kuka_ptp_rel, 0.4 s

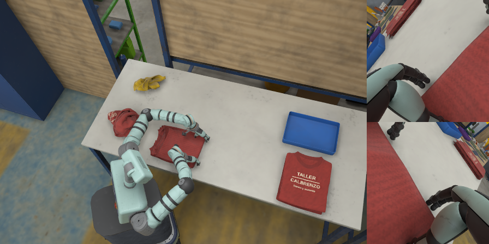R joints 126 11 -98 90 110 -96 154, 459 127 866, -6 2 -100, 95 -31 -6, 70, tips 13 -2 105, 18 81 106, 4 80 105. L joints 57 72 -35 101 102 -76 23, 573 279 867, -5 4 -100, -81 59 6, 70, tips 12 2 104, 18 -80 106, 3 -81 105. Torso joints 156. Base. Camera 355 -743 2877, 6 51 -86, 96 -27 -9

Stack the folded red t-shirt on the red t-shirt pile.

R: PTP_REL {A1 -1.00, A2 -0.64, A3 -0.74, A4 -0.18, A5 -1.29, A6 0.68, A7 0.43}
R: GRIP(70.2)
L: PTP_REL {A1 -0.95, A2 -0.72, A3 -0.23, A4 -0.41, A5 -1.31, A6 1.10, A7 -0.71}
L: GRIP(69.4)
